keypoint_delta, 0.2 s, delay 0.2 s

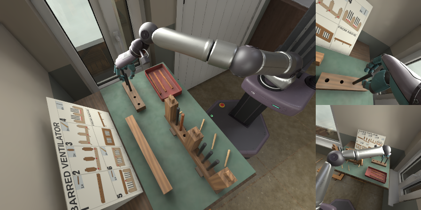R -182 550 502, -9 100 -2, -98 -9 -16, 22, tips 15 28 124, 24 65 125, 6 65 125, -10 40 66, -21 39 59. Base. Camera 707, -5 85 53, 100 6 0

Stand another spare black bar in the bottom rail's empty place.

R500500500489499498511501502t500506500i498495499m499495498r500500501l500500500 B500500500
